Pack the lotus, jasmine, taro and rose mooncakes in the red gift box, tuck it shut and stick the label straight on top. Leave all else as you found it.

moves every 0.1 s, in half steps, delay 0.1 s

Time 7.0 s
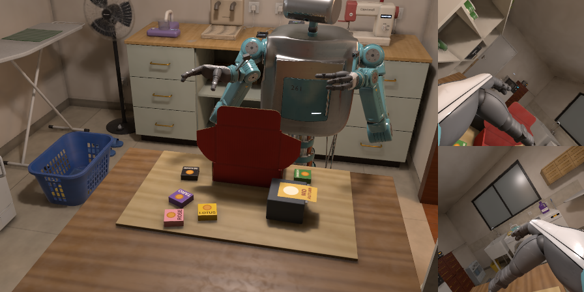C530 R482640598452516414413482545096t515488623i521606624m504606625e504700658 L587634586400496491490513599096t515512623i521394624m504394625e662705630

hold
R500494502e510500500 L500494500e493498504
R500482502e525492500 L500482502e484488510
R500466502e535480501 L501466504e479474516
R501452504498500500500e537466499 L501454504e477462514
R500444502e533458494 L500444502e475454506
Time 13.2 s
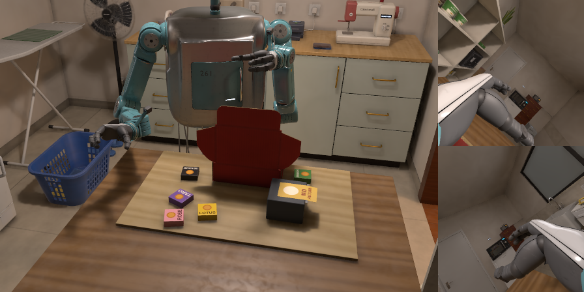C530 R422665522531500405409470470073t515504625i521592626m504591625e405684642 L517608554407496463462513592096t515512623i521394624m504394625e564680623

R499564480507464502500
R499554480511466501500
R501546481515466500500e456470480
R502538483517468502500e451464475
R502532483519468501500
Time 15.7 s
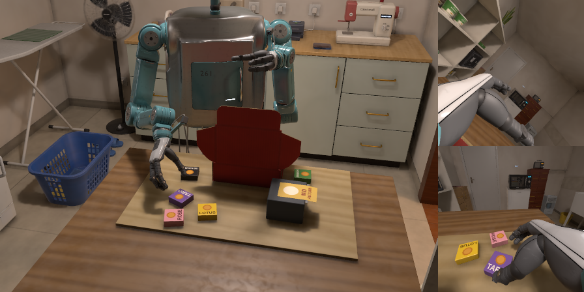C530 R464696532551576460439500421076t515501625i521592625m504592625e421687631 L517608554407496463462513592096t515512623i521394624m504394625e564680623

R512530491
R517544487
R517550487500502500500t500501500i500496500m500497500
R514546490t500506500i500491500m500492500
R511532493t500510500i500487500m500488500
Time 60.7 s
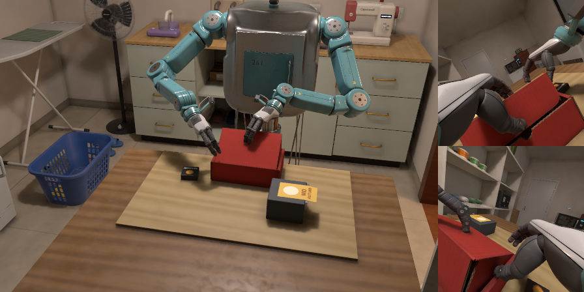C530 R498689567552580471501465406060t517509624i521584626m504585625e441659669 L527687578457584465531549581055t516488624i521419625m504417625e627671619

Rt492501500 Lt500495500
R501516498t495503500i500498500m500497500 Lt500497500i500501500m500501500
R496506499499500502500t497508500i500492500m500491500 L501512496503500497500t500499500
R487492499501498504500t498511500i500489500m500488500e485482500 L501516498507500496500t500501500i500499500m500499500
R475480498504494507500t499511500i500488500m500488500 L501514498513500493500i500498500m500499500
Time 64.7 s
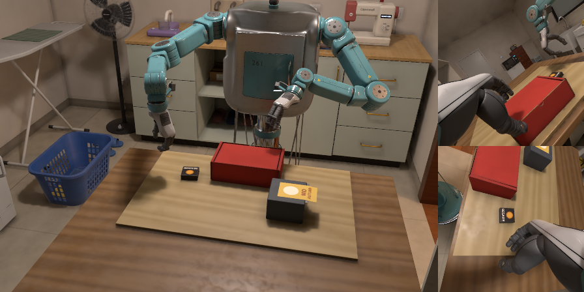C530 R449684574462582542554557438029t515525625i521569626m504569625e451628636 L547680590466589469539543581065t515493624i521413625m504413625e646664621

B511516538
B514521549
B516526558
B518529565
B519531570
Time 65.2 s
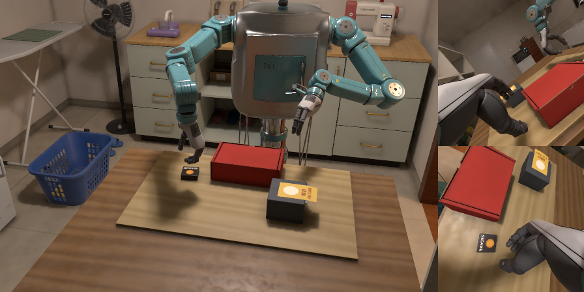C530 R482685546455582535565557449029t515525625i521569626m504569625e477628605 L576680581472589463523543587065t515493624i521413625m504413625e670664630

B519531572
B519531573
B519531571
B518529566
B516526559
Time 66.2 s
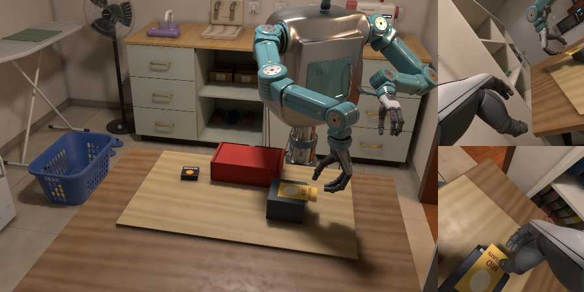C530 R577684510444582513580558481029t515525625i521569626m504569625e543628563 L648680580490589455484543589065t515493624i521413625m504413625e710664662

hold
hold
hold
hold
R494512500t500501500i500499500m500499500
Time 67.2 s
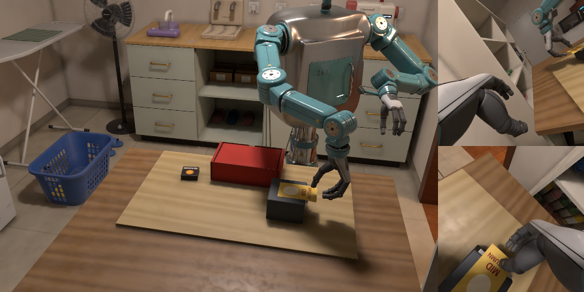C530 R573693510444582514579557480025t515527625i521567626m504567625e539632563 L649680580490589455484543589065t515493624i521413625m504413625e711664663

R484508504t500505500i500495500m500495500
R492500500
R496496501t500504500i500495500m500495500
R496496501t500505500i500495500m500495500
R496494501t500505500i500495500m500495500
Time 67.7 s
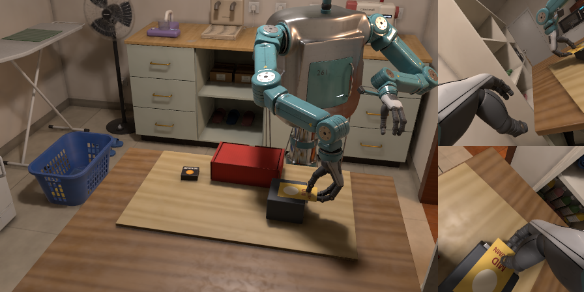C530 R570694511444582513580557481013t515533625i521561625m504561625e536633563 L649680580490589455484543589065t515493624i521413625m504413625e711664663

R496494501t500505500i500495500m500495500
R498494500t500505500i500494500m500495500
R498496500t500505500i500494500m500495500
R498496500t500505500i500495500m500495500
R498496500t500503499i500497499m500498499
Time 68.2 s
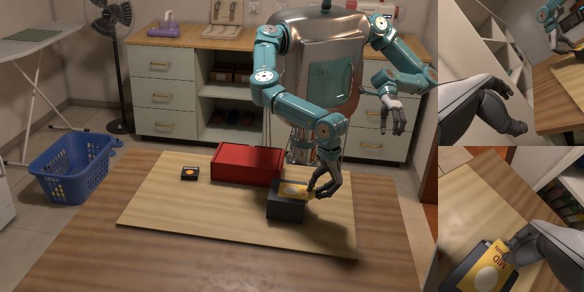C530 R570693511444582513580557480000t516539625i521554626m504554626e536632563 L649680580490589455484543589065t515493624i521413625m504413625e711664663

R496496501t500507497i500495497m500498498
R494492501t501511496i500493497m501497498
R486484503t501511496
R479476505i499492497
R469470508
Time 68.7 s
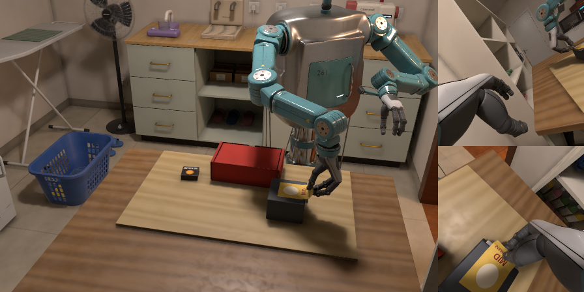C530 R569690511445582513580557480000t516541624i522553626m504553625e534631564 L649680580490589455484543589065t515493624i521413625m504413625e711664663

R461466510
R461460510t501509497m500496498
R461458510
R465460509
R469460508
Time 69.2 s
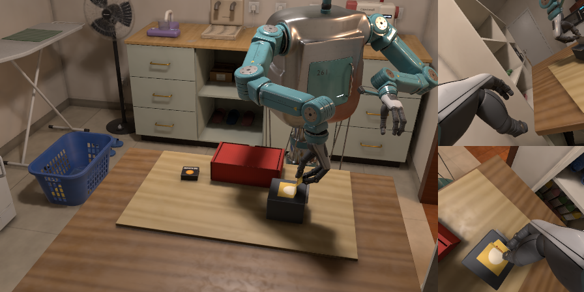C530 R559681513444582513580557480000t516541624i521552625m505553625e523628565 L649680580490589455484543589065t515493624i521413625m504413625e711664663

R477464506
R483466504
R490464502
R493466504e494480500
R492466508502496500500e488480503
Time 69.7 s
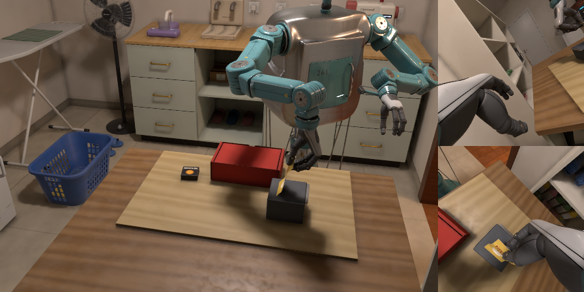C530 R553671515444582513580557480000t516541624i521552625m505552625e518624567 L649680580490589455484543589065t515493624i521413625m504413625e711664663

R487466516502488501500
R485480524500480502500
R485494531500474500500 L498500500t500497500i500504500m500503500
R480502536500468500500 L487498499502504500500t500498500i500503500m500501500
R479502538500466500500 L474498496504510499500t500493500i500505500m500502500
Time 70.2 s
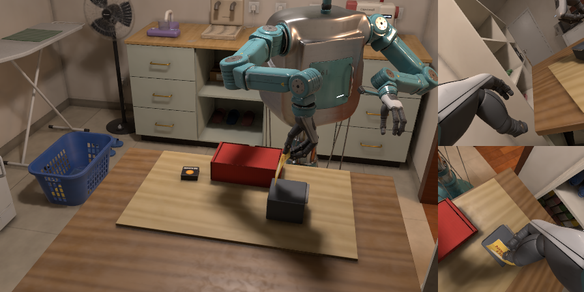C530 R550664520443582506581558492000t516541624i521552625m505552625e512621569 L649680580490589455484543589064t515493624i521414625m504414625e711664662

R477502541502464500500 L453494493505518497500t500500499i500501500m499500500
R477502541502464500500 L432492492509526496500t500496500i500503500m500502500
R477502541502464500500 L419490489511532495500t500501500i500499500m500502500e472490437
R477502541502464500500 L417492488511534495500e471484433
R477502541500464500500 L417492488510534498500t500501500i500499500e470484437
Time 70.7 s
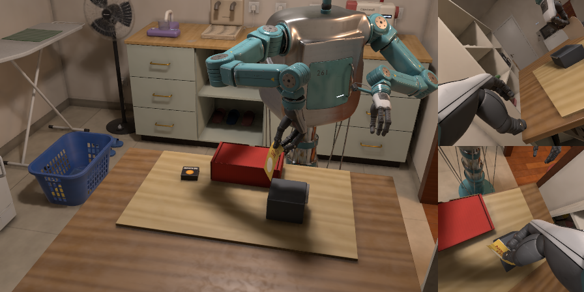C530 R543665531445582484579557522000t516541624i521552625m505552625e499621577 L632678579485592465506536593057t515489624i521418625m504416625e704663648

R477502541500464500500 L418492487508536498500e469484444
R475500541502466500500 L420494487508536500500e468482448
R475502541502464500500 L423498488506536500500e467482452
R477502541500464500500 L423500488506536500500e468482456
R477502541500464500500 L425502488505536503500e465482459
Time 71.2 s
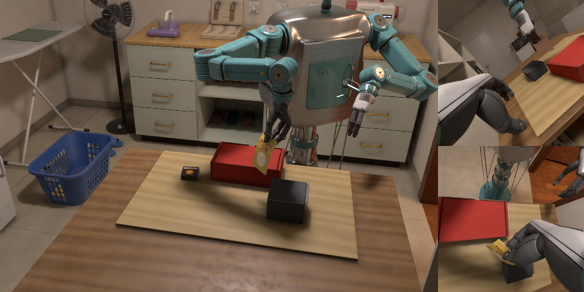C530 R537665541453582467567557547000t516541624i521552625m505552625e489619586 L610677576477595478537529588057t515489624i521417625m504417625e695658633

R475502539502464501500 L425504488503534503500e466484461
R475502539502464501500 L423508490501534504500e462486464
R475502539502464500500 L422510493500536506500
R475502539500464500500 L420514495498536509500
R475500539500466500500 L417518498494534510500
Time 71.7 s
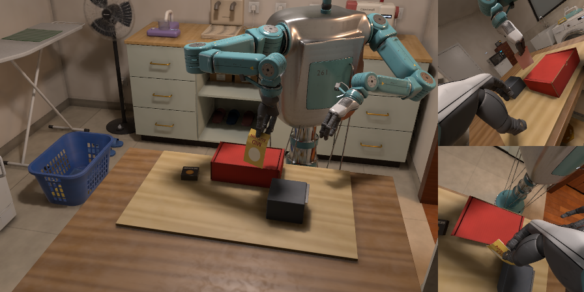C530 R530666551467582453547557567000t516541624i521552625m505552625e480616597 L588679573468594489563530572057t515489624i521417625m504417625e684654624

R477500539502466500500 L414522501492534510500
R478502534502468500500 L411526506490532511500
R479502530500472500500 L409526508486530512500
R484502525500478500500 L422524511486524512500
R488500519500484500500 L439520511490518511500
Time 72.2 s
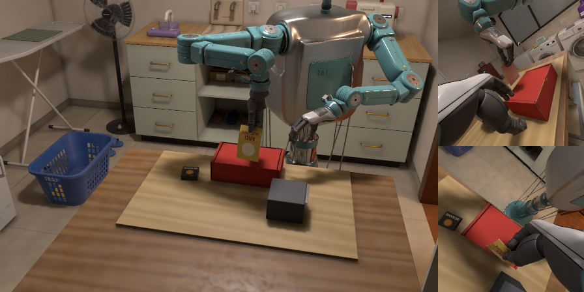C530 R525666560481582446527558577000t516541624i521552625m505552625e475613607 L566685574458590493577540549057t515489624i521417625m504417625e671654619

R493500512500490500500 L461514508494512508500
R495500505500494500500 L481508505
L492504502498502500500
Rt502509497m500497499
hold
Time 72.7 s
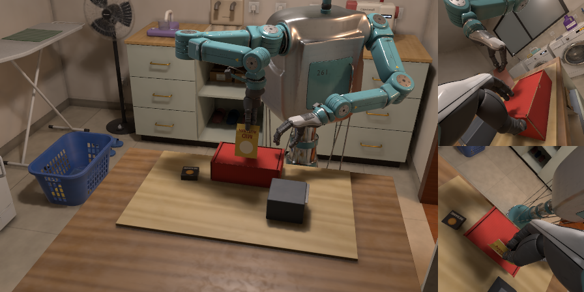C530 R523666563486582444519558579000t516541624i521552625m505552625e474612612 L557688576452587492579547539057t515489624i521417625m504417625e664654618

hold
R499510496500498500500 L502508501
R498520492500494498500 L500520502
R502526500501494498500 L500534500
R503526512503496497500 L500540500
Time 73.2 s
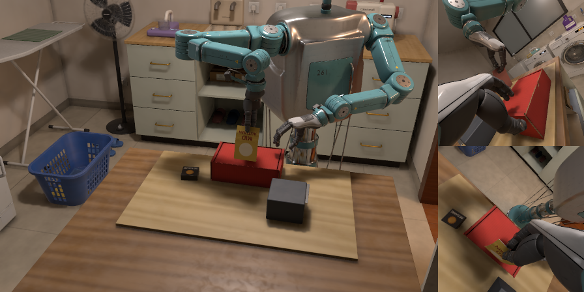C530 R524668562488582444518558580000t516541624i521552625m504552625e474612611 L557690576452588492579547539057t515489624i521417625m504417625e664655618

R507526529508498498500 L500536502e493518512
R510526541514500497500 L500526500e493520512
R510530541521500495500 L500518500
R508536533529500493500 L500514500
R505540521535500491500
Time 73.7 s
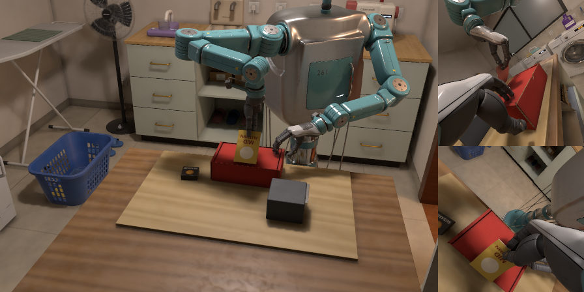C530 R526677571492589455519546587000t516541624i521552625m504552625e474612611 L557697576451587491579548539058t515489624i521417625m504416625e663659621

R503542514536500489500 L500512500
R500542510535500491500
R501538506533500492500 Lm499502502
R500528502527500493500
R498520499519500495500t502507498i500495498
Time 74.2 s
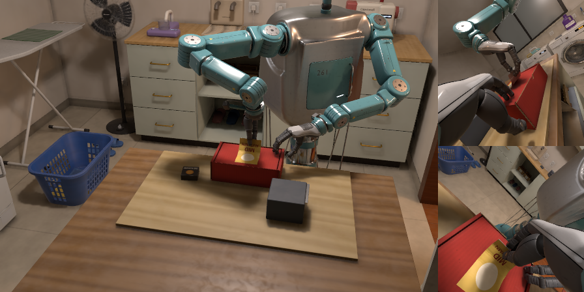C530 R527687575499598483521517596000t516541624i521552625m504552625e477616604 L557698576451587491578549539058t515489624i521417625m504416624e663659621

R496510493516500496500t500502499i500498499m500499499
R496504484517500496500t500499500i500501500m500501500
R495502481519500495500t500499500i500501500m500501500
R496504483521500495500 Lm500503501
R496504483519500495500t500500499m500500499
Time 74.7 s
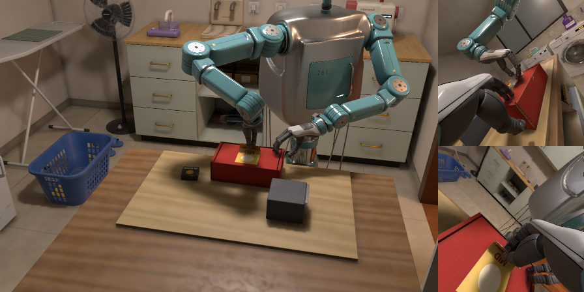C530 R527689574504600503521496598001t516539624i521555626m504555626e481621597 L557697576451587491578549538058t515489624i521417625m504416625e663659621

R495504481517500496500t500498499i499500499m500501499
R494508483516500496500t500491500i499507499m500507499
R497512486514500497500t500495500i499502498m500502499
R499512494508500498500t499491500i500506498m500505498 Lm500504501
R499510502t499496500
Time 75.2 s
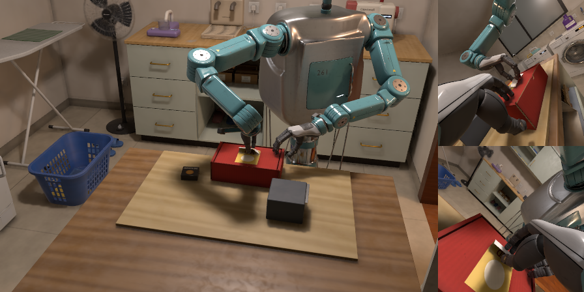C530 R526691571508598518521480596014t516533624i520561625m504563626e485625592 L557697576451587491578549538058t515489624i521417625m504416625e663659621

R500506508t500492500i500510499m500508498
R500502510500500502500t500496500i500504501m500506500
R502500510t500490500i500507501m500508501 L500514500
R502500510i500503501m500503501
R500500510t500486500i500508500m500507501 Lm500504500
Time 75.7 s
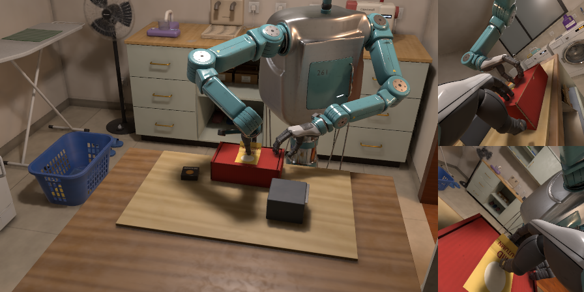C530 R527691573508598519521479596031t515525624i521570625m504571624e484625592 L557697576451586491578549538057t515489624i521417625m504417626e663659621

R500500508t501481500i500512501m500511501
Rt501475499i500516500m500515500
R500502500t501473498i500515500m500515500
Rt501475497
Rt501480497
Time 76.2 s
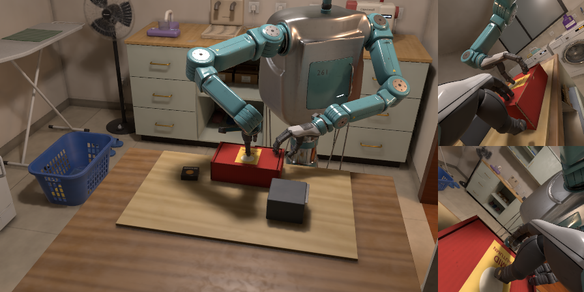C530 R527690575507598519521480596073t516501624i521590625m504589625e483624594 L557697576451586490578549538058t515489624i521417625m504416625e663659621

R497508495
R492506485t501491498
R487504474t500495499 Lm500505500
R483504465t500500499
R483504457t501498499
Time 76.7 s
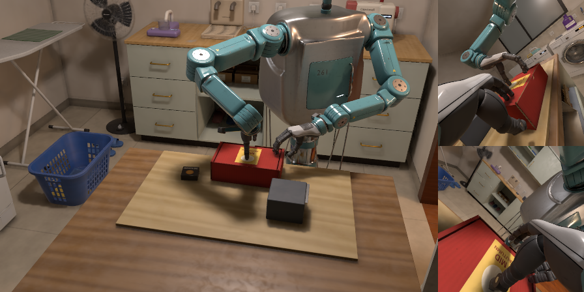C530 R526690573508598519521480596081t515496624i521592625m504592625e484625592 L557697576451587490578549538058t515489624i521417625m504416625e663659621

R492504461t501497499e519504477 Lm500506500
R504504474t501500500
R510506500t499500500
R515506525t498504501
R515506542t497507501
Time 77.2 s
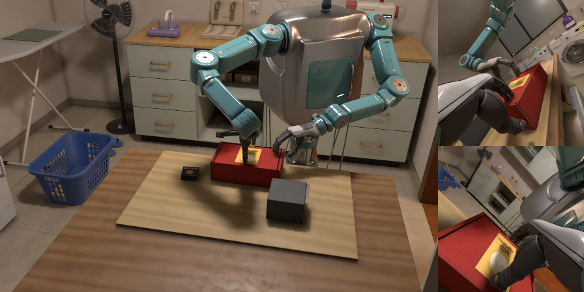C530 R525690567507598519521480596084t518493623i521592625m504592625e487625589 L556697576451587491578549538057t515489624i521417625m504417625e662659621

R515506550t497509501 Lm500505501
R513506552t498509500
R511506551
R511506551t499505500
R511504551 Lm499505501
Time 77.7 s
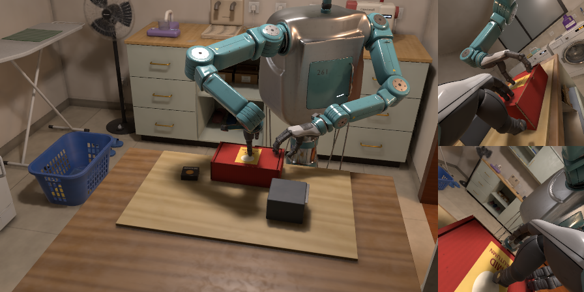C530 R529691580507598518521481596075t514502623i521592625m504592625e481622596 L556697576451586491578549538057t515489624i521417625m505417625e663659621

R509504551t500503501
R508502549t500502501i500501500m500501500 L502512500t500502500i500498500m499502501
R506488542t501496501i500506500m500507500 L508500498t500508500i500492500m499495501
R501466529t501499501i500501500m500501500 L513484495t500513500i500487500m499487501
R482442519t501492500i500505500m500505500 L522450488t500516500i500483500m499482500
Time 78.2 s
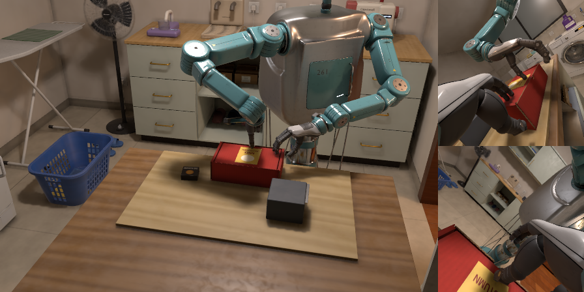C530 R531689592507598519521480596079t514501625i521596625m504596625e478618602 L558697576452587491579548539065t515494624i521412625m504415626e664658621

R463430516t501488499i500507500m500509500 L530424486t500516499m500481499
R458436513t501488498m500511500 L530424488
R465448509i500506499 L524440490i500496499m501494499
R479468505 L515462492
R488482503e495500514 L507480496
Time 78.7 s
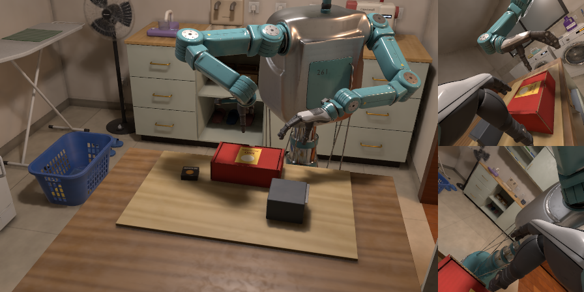C530 R523673596508598519521480596096t515489623i521604625m504606626e473611612 L564680573452588492579547539096t515512623i522396625m504394626e671651617

L503492497
hold
L500500500
hold
hold
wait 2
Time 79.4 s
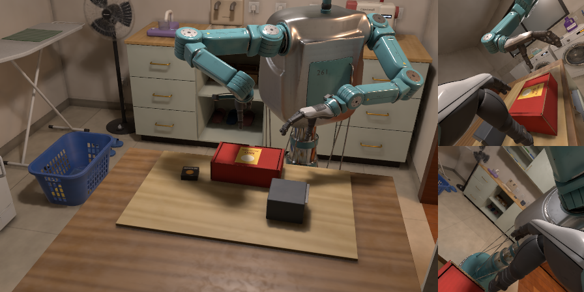C530 R522671596508598519521479596096t515488623i521605624m504606625e473611613 L565678573452588492579547539096t515512623i522395624m504393626e671650617

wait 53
R505508497
R510520491
R520536483
R529552476
R531560476
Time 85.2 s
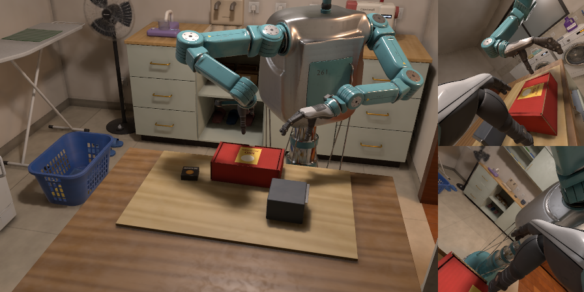C530 R525677593508598520521479596096t515488623i521605624m504606625e474613609 L565678573452588492579547539096t515512623i522395624m504393626e671650617

R528558479
R517546487
R505534495
R500522500
R500512500
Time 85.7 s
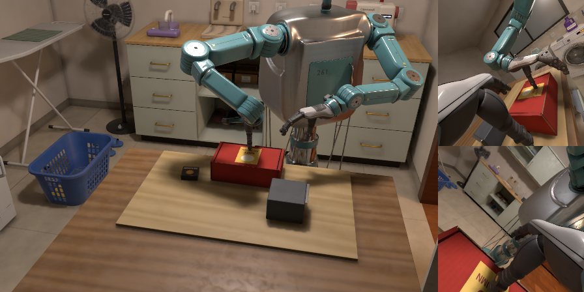C530 R530690590508598520521479595096t515488623i521605624m504606625e479620600 L565678572452588492579547539096t515512623i522395624m504393626e671650617

R500506500
R500504500
R500490500
R496472501t499500500
R484448512
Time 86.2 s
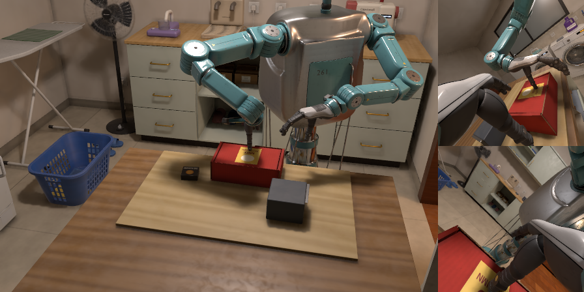C530 R530689590507598519521480596096t516488623i521605624m504606625e479620600 L565678572452588492579547539096t515512623i522395624m504393626e671650617

R473430523
R468432527
R469444524
R477462516
R488480509
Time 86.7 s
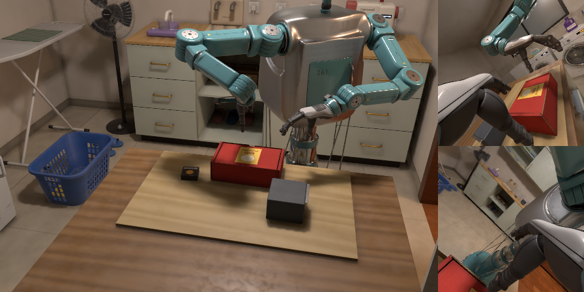C530 R523673595508598519521480596096t515488623i521605624m504606625e474612611 L565678573452588492579547539096t515512623i522395624m504393626e671650617

R495492503
hold
hold
hold
hold
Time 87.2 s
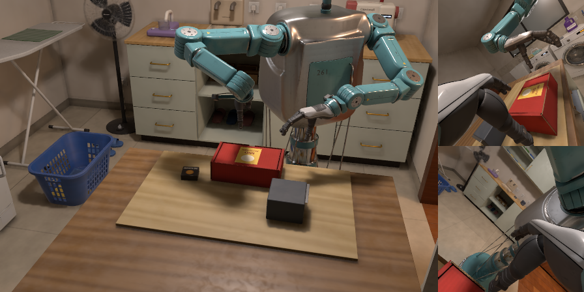C530 R522671596508598519521479596096t515488623i521605624m504606625e473611613 L565678572452588492579547539096t515512623i522395624m504393626e671650617

hold
hold
hold
hold
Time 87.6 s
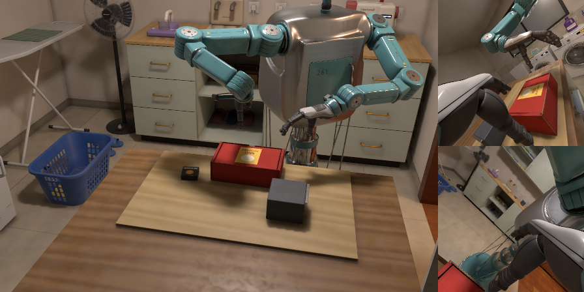C530 R522671596508598520521479596096t515488623i521605624m504606625e473611613 L565678572452588492579547539096t515512623i522395624m504393626e671650617

hold
hold
hold
hold
hold
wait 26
done
